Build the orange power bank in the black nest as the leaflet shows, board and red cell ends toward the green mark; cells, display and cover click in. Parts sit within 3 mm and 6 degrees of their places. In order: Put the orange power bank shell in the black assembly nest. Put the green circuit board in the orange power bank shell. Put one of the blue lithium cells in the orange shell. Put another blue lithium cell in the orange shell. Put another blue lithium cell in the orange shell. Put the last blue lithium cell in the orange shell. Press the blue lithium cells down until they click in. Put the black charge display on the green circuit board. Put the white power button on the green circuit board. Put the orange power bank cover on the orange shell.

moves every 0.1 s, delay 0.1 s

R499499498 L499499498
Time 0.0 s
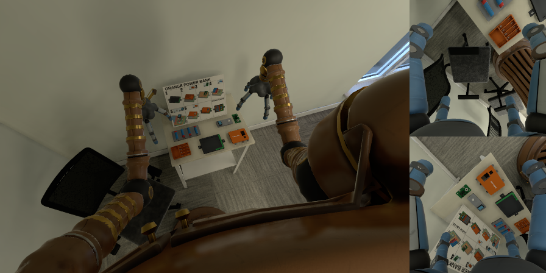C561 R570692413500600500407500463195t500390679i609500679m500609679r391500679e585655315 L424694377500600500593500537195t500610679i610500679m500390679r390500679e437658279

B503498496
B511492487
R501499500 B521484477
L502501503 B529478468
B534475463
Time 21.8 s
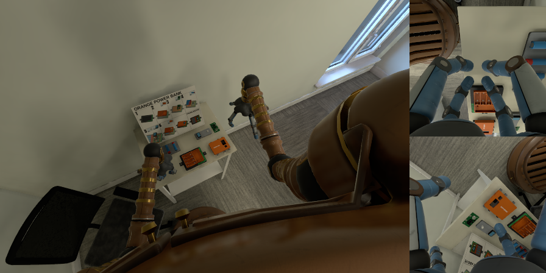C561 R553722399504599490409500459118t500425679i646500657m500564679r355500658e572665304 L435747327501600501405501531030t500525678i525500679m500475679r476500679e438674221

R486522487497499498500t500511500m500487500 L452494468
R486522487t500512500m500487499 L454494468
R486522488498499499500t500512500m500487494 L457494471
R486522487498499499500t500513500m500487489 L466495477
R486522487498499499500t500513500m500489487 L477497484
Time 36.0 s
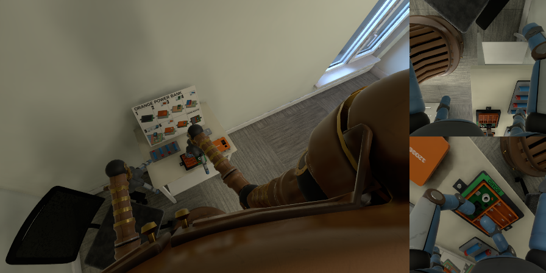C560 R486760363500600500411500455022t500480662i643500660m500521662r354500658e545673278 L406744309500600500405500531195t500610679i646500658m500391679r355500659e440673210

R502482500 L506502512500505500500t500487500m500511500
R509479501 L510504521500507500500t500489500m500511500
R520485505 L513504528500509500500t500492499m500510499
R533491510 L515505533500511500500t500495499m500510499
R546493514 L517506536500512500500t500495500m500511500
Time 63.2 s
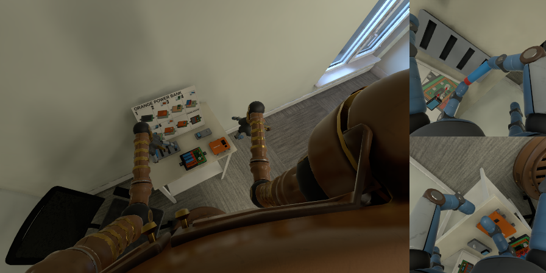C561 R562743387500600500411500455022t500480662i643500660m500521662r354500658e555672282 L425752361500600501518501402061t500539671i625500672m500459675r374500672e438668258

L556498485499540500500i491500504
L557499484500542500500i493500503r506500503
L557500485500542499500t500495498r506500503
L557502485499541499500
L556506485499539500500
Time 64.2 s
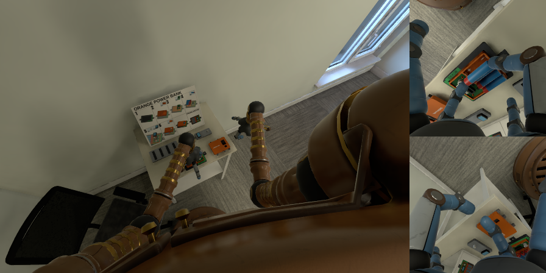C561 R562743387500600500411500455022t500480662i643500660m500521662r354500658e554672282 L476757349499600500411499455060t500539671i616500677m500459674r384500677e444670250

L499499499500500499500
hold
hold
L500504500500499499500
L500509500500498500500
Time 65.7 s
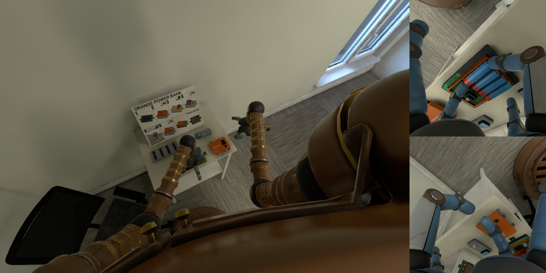C561 R562743387500600500411500455022t500480662i643500660m500521662r354500658e555672282 L476763349500600500412500453061t500541672i616500677m500459674r384500677e445670252

Lt500500501m500500501
Lt500501502m500499502
Lt500502503m500498503
L500499499t500502504m500497504
L500497499t500506505i506500497m500494503r495500497
L499495499i517500491m500492503r483500491
L499493499500498500500i520500488m500491502r480500489
L499493500500488500500i519500487m500493501r482500488
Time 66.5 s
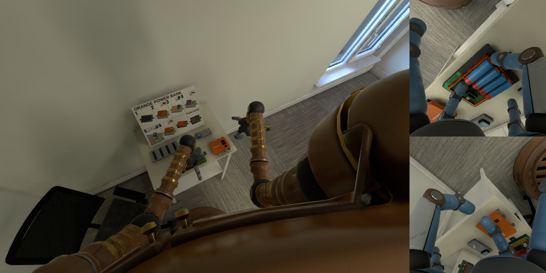C561 R562743387500600500411500455022t500480662i643500660m500521662r354500658e555672282 L476761349500600500412500453075t500547679i627500671m500453679r373500672e445670251

L498492502500476500500i514500490m500499500r489500492e505498503
L498491503500465500500i510500493m500502500e506498503
L498491503500457500500r495500495
L496492504500454500500r495500496
L496493504500453500500i500500499r495500496
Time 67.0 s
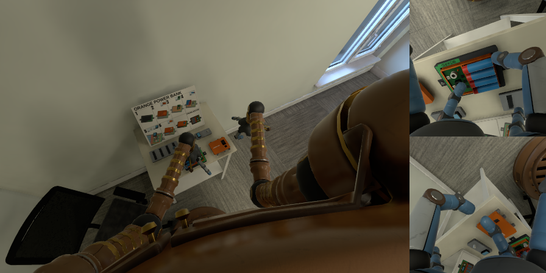C561 R562744387500600500411500455022t500480662i643500660m500521662r354500658e555673282 L475758351500600500448500415077t500548679i645500658m500451679r360500663e446669251

L497495504500452500500r495500496
L497496504500453500500i502500498r496500496
L497498503500461500500
L498499502500472500500r497500497
L499499500500485500500
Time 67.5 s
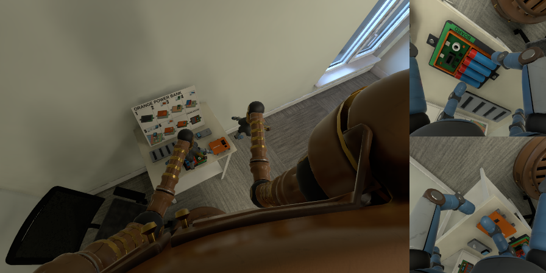C561 R562744387500600500411500455022t500480662i643500660m500521662r354500658e555672282 L473755354500600500537500407077t500548679i644500660m500452679r358500661e448669254

L500499499500495500500
hold
hold
L499502499t500498500i502500498m500503499r498500498
L499504499t500492493m500508492
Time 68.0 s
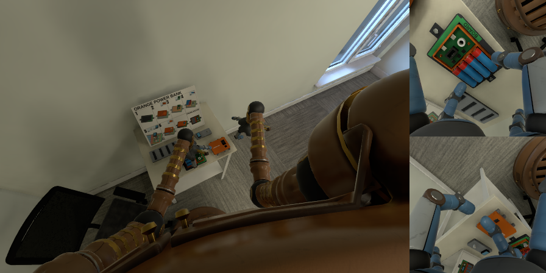C561 R562744387500600500411500455022t500480662i643500660m500521662r354500658e555673282 L473755354500600500546500411076t500548679i644500659m500452679r356500660e448669254

L499505499t500489488m500513486
L499505499t500488486i502500498m500512486r497500497
L499505498t500489491m500511492
L500505498t500492496m500511497
L500505499m500507499
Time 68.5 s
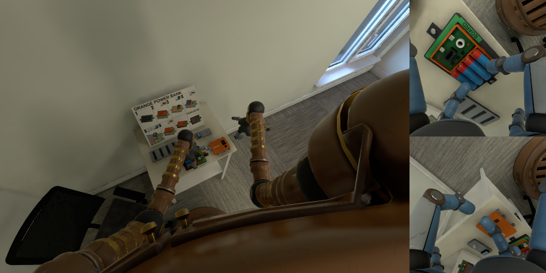C561 R562744387500600500411500455022t500480662i643500660m500521662r354500658e555673282 L473759354500600500545500411042t500531664i643500660m500469664r358500661e448668255

L499505499t500498499m500506499
L499508499t500497499
L499511499t500495500
L500513499t500499498i502500498m500508496r497500497
L500514498t500496496i498500501m500513493r501500500
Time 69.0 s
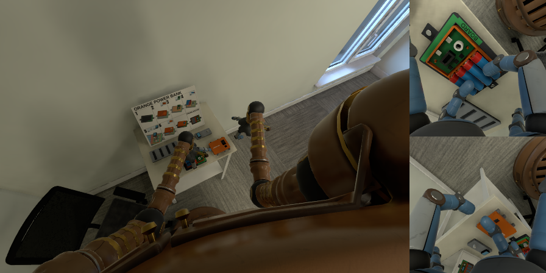C561 R562744387500600500411500455022t500480662i643500660m500521662r354500658e555673282 L473763354500600500545500411028t500525662i643500660m500477662r358500661e449668256

L500512497t500495495i495500504m500516490r504500504
L499506497i493500505m501510494r506500505
L499494497t500499501i495500504m501507499r506500504
L499485499t500503504i495500503m500499505r507500505
L496485507t500504507i516500487m500484511r489500490
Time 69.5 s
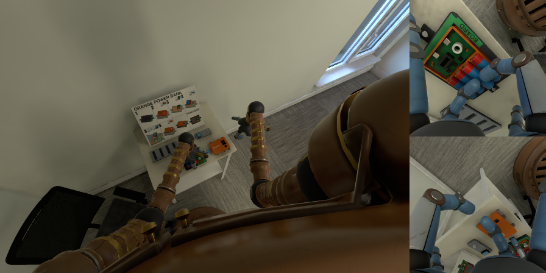C561 R562744387500600500411500455022t500480662i643500660m500521662r354500658e555672282 L473764354500600500545500411005t500519657i631500670m500494653r367500668e448668255

L493492511i516500487
L494502510m500488505r489500491
L496509506i504500496r495500496
L498513502
L499513500501500500500
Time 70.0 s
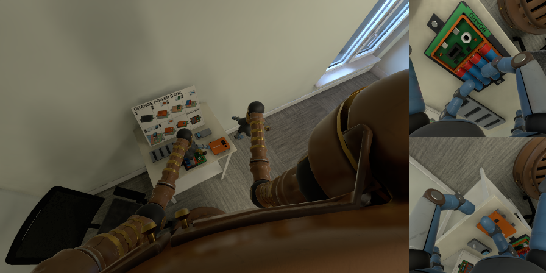C561 R562744387500600500411500455022t500480662i643500660m500521662r354500658e555672282 L471763359500600499545500411023t500521662i645500658m500479661r355500658e449666261

L499511497t500502502
L499506496t500504503m501496504
L499499496t500505504m501496505
L500492495t500505505m501495506
L503491491t500504504
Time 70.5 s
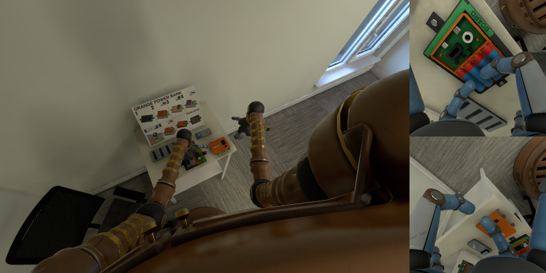C561 R562744387500600500411500455022t500480662i643500660m500521662r354500658e555673282 L471764359500600500545500411025t500523662i646500657m500478662r354500658e449667260

L506494487t500500501m500499501
L505501486t500499499m500501499
L504507490t500498498m500502498
L502510495
L500512498
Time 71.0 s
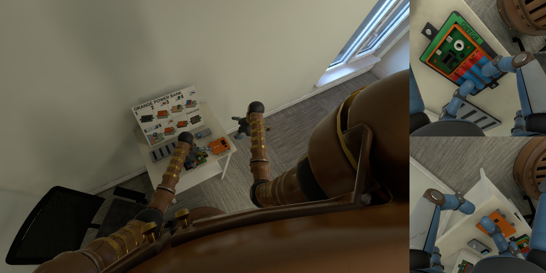C561 R562743387500600500411500455022t500480662i643500660m500521662r354500658e555672283 L473764354500600500545501411025t500523663i646500657m500478662r354500658e448668256

L499510499
Lt500502503m501497503
hold
Lt500503505m502496505
Lm502495505
R497499500500501500500t500496500m500503500 L498506497t500504506m502495506
R486501502500508500500t500491500m500509500 L498494497t500505506m502494506
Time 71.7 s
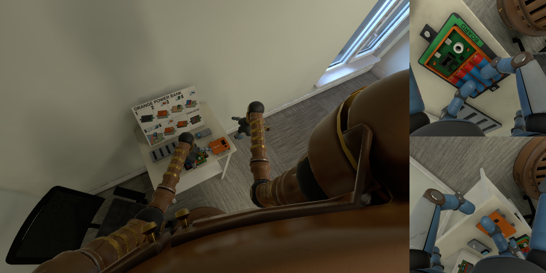C560 R562744387500600500411500455022t500480662i643500660m500521662r354500658e555673283 L473765355500600500545500411021t500520660i646500657m499480660r354500658e449668257

R474503505500516500500t500490500m500510500 L496480496m503494506
R461505507500523500500 L489470492t500503502m501497502
R453506507500528500500 L479469485t500499498m499502498
R449507507500529500500 L468477478t500498497
R448507509501530500500 L460487473
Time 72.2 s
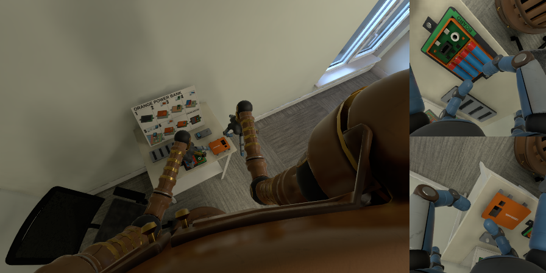C561 R542747391500600499400500494043t500469662i644500660m500531662r354500658e555671288 L467752349500600501545501411029t500524665i646500657m501475665r354500658e443671245

R447508510501531501500 L455493469t500499499m500501499
R448509510501531501500 L452494468m500501499
R448510510501531501500 L451494468
R447511510501532501500 L451494467
R446511509500532501500e489488535 L449494465
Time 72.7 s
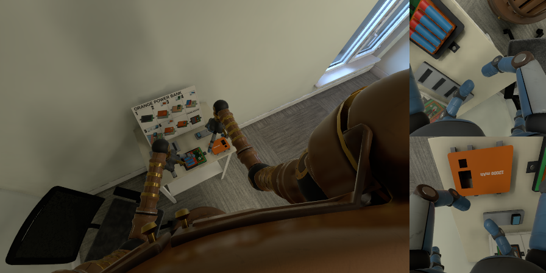C561 R513753397501600500415501553043t500469662i644500660m500531662r354500658e553667304 L442748333500600501545501411026t500523663i646500657m500477663r354500658e435674226

R446511509501531502500e485486536 L448493464
R452510509501528502500e480486531 L447493465e488499472
R463507507501522502500 L449494465
R475504504501514501500 L454495468
R489501501501506501500 L465495475
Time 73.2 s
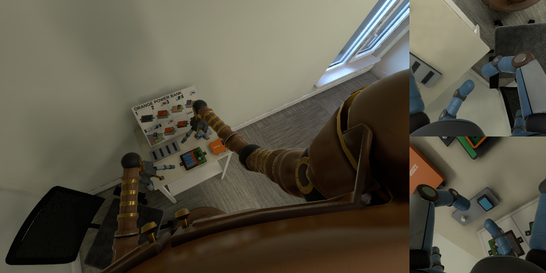C561 R489759402501600500452501588043t500469662i644500660m500531662r354500658e544661318 L414745314500600501545500411026t500523663i646500657m500477663r354500658e430673209

L478496484
L491498493
R502500500500500501500 L498499498
hold
hold
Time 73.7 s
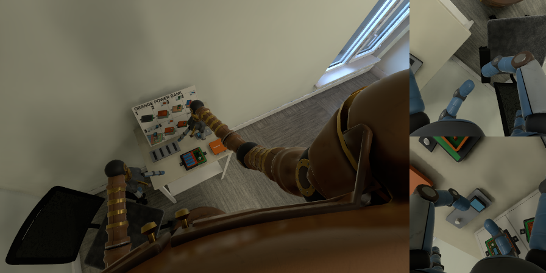C561 R487759402500600500455500589043t500469662i644500660m500531662r354500658e543661319 L405743309500600500545500411026t500523663i646500657m500477663r354500658e430672207

hold
hold
hold
R502500499
hold
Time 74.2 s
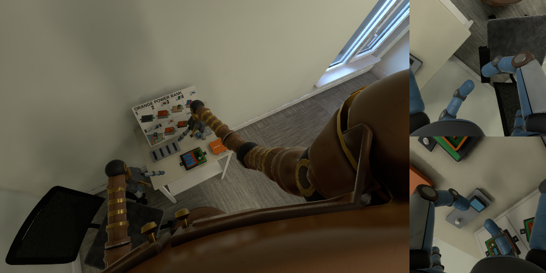C561 R487759402500600500455500589043t500469662i644500660m500531662r354500658e544661318 L405743308500600500545500411026t500523663i646500657m500477663r354500658e430672207

hold
R500499499
hold
R500507499
R501517500
R501519500
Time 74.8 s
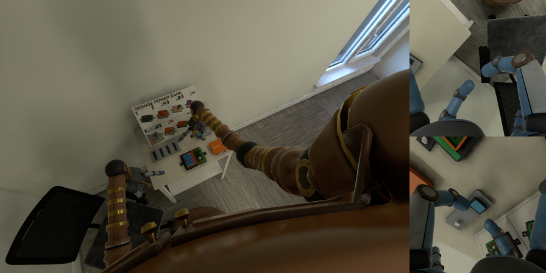C561 R487763402500600500455500589043t500469662i644500660m500531662r354500658e543660320 L405743309500600500545500411026t500523663i646500657m500477663r354500658e430672207

R500515500
R500508499
R501502499
hold
hold
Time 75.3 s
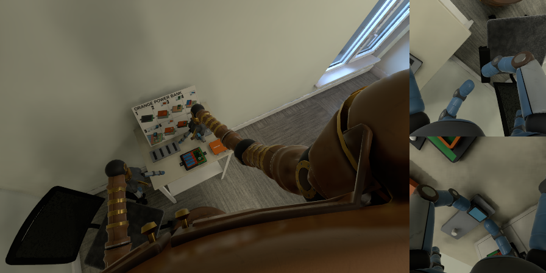C561 R487768403500600500455500589043t500469662i644500660m500531662r354500658e541660321 L405743308500600500545500411026t500523663i646500657m500477663r354500658e430672207

Rt500502500m500499500
Rt500505500m500496500
hold
Rt500504500m500495500
Rt500504500m500495500
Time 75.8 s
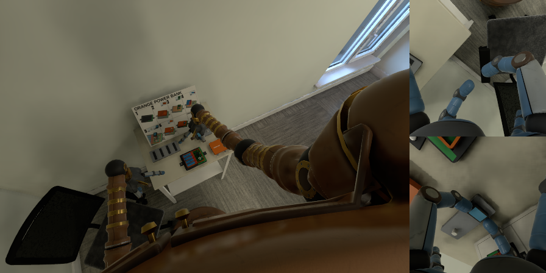C561 R487768403500600500455500589034t500474662i644500660m500527663r354500658e541660321 L405743308500600500545500411026t500523663i646500657m500477663r354500658e430672207

Rt500504500m500495500
Rt500500499i502500498m500499499r501500501
Rt500500499i499500501m500498498r505500505
Ri497500502r507500506
R500497499t500503499i497500503m500496498r508500506
R500493499i497500502r504500503
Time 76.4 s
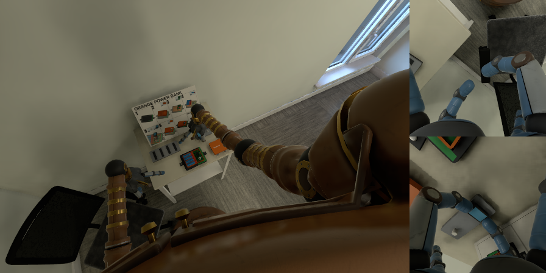C561 R487768403500600500455500589032t500474662i641500662m500526663r360500663e541660321 L405743308500600500545500411026t500523663i646500657m500477663r354500658e430672207

R501484498i495500504r505500504
R501473497r505500504
R499469488i495500503
R499470475i498500501r501500501
R498480460i498500501
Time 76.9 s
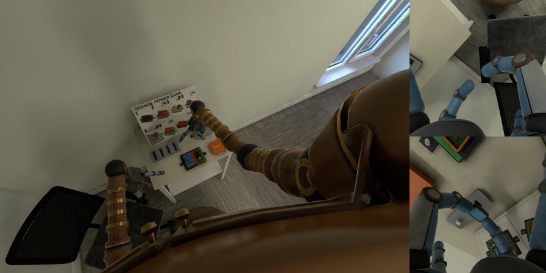C561 R487756399499600501455499589031t500475663i634500667m500526663r367500668e545664311 L405743308500600500545500411026t500523663i646500657m500477663r354500658e430672206

R498494449i498500501
R497505444r498500498
R497511444
R498512454
R499510467r503500502
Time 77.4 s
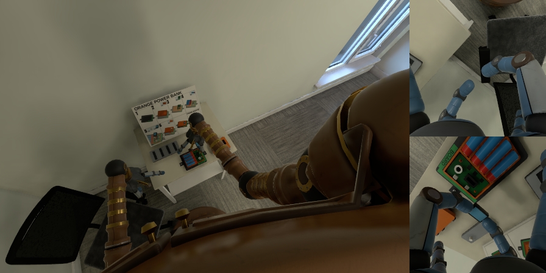C560 R486755372499600501455499589031t500475663i632500668m500526663r365500666e544672284 L405743309500600500545500411026t500523663i646500657m500477663r354500658e430672207

R499505482
R500502493 L501500500
hold
hold
R501505499
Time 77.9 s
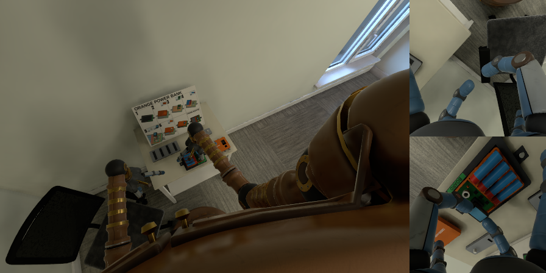C561 R485757365500600500455500589031t500475663i632500668m500526663r368500668e544673279 L405744309500600500545500411026t500523663i646500657m500477663r354500658e430672207

R502510498
R502510499
R501508499
R501507499
R501506499
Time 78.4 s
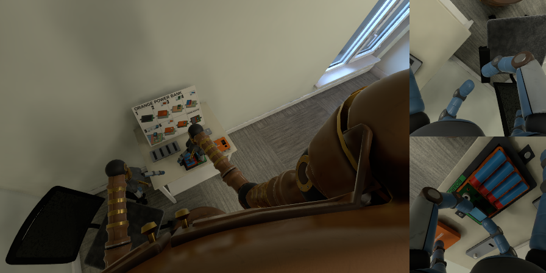C560 R486762365500600500455500589031t500475663i632500668m500526663r368500668e544673280 L405744309500600500545500411026t500523663i646500657m500477663r354500658e430672207

R500503500
hold
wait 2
Rt500501499m500498499
R501500499500499500500t500499500m500499500
R501499499m500501500
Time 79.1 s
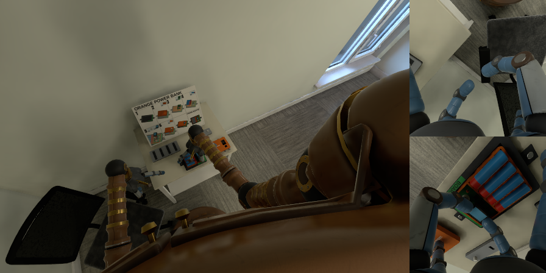C560 R486764365500600500455500589031t500475663i632500668m500526663r368500668e544673281 L405744309500600500545500411026t500523663i646500657m500477663r354500658e430672207

Rt500498500m500502500
R500498499t500498500m500503500
R500497499t500496500i503500498m500504500r498500498
R501495500i508500494r492500494
R501493500i510500493r489500492
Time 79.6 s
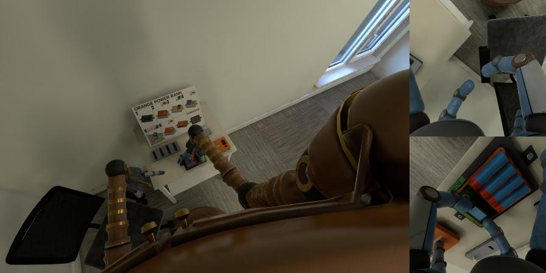C560 R486763365500600500454500589039t500471663i633500667m500529663r367500668e544673280 L405744309500600500545500411026t500523663i646500657m500477663r354500658e430672207

R501492499i509500493r490500493
R501493499i507500495r494500495
R500495499
R500498499i502500498r497500497
hold
